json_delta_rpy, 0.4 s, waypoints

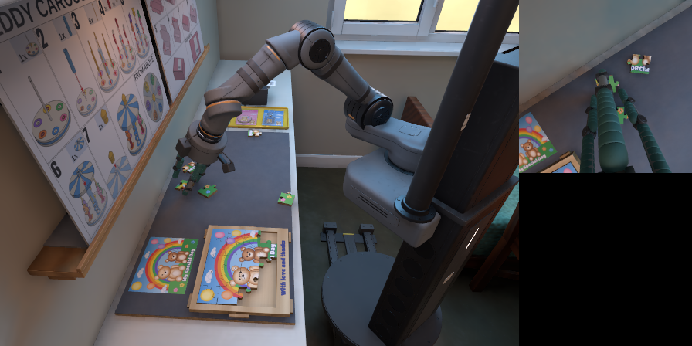R 412 527 37, 38 25 -89, 85 -48 23, 56. Base. Camera -301 779 633, 64 -46 -61, -58 -82 1

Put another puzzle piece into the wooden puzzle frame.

{"arm": {"position": {"x": 0.6, "y": 0.6, "z": -3.0}, "grip": 0.32}, "base": {"forward": -0.1, "left": 0.1, "turn_left": 0.0}}
